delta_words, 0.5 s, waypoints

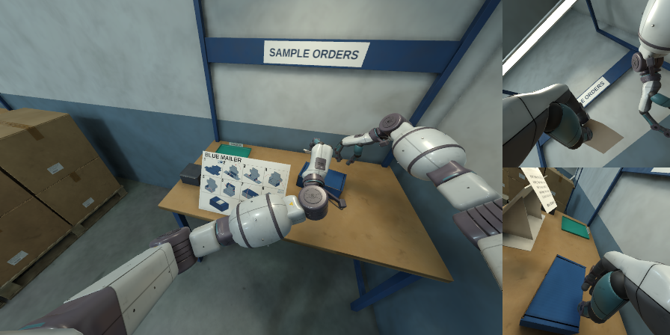R 482 529 690, -1 100 0, -73 0 68, 24, tips 21 36 153, 30 80 154, 6 80 154. L 254 383 552, 12 40 91, -19 91 -37, 0, tips 21 -48 153, 30 -65 155, 6 -65 153. Base. Head 3 40. Camera 725, 0 64 77, 100 0 0

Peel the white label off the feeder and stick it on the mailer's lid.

R up 1 close 1t500500500i500500500m500500500 L right 74 down 72 away 50 tipaway 1 cw 2t501489496i500508497m500504499 B500500500
